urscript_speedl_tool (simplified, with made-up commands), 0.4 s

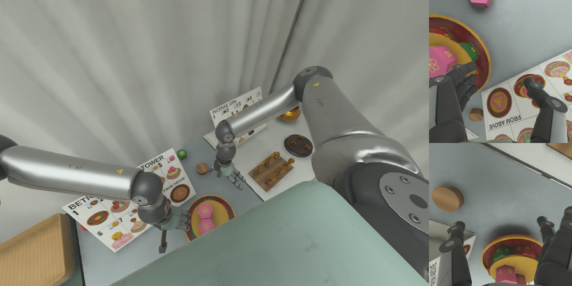R 42 674 311, -1 100 1, 90 1 -45, 126, tips 0 -75 145, 23 103 129, 0 74 147, -23 103 129. L -162 640 98, 0 100 0, -100 0 -4, 83, tips 0 51 145, 23 -50 146, 0 -49 147, -23 -50 147. Base. Camera 788, 0 79 61, 100 0 0

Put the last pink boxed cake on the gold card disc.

right: speedl(in_tool([-0.002, -0.001, -0.001, 0.00, 0.00, 0.00]), a=5)
right: rq_move(0)
right: set_thumb([0.000, 0.000, 0.000])
right: set_index([0.000, 0.000, 0.000])
right: set_middle([0.000, 0.000, 0.000])
right: set_ring([0.000, 0.000, 0.000])
left: speedl(in_tool([-0.018, 0.140, 0.077, -0.01, 0.01, -0.46]), a=5)
left: rq_move(86)
left: set_thumb([0.000, 0.000, 0.000])
left: set_index([0.000, 0.000, 0.000])
left: set_middle([0.000, 0.000, 0.000])
left: set_ring([0.000, 0.000, 0.000])
set_base([0.000, 0.000, 0.000])
